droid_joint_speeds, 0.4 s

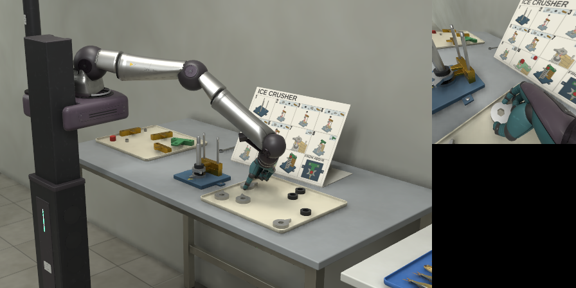R joints 56 94 -28 34 -116 -91 77, 388 -420 19, -22 40 -89, 87 49 1, 27, tips 15 16 124, 15 73 125, 6 44 65, -10 41 57, -21 40 52. Torso joints 861. Base. Camera -1142 -1862 813, 66 69 -30, 72 -69 0

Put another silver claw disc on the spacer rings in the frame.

[-0.18, -0.67, 0.02, 1.10, 0.06, 0.25, -0.19, 0.88, 0.000, 0.000, 0.000, 0.000, 0.000, 0.000, 0.000, 0.003, -0.005, -0.002, 0.002, -0.002, -0.001, 0.002, -0.003, 0.000, 0.000, 0.000, 0.000]
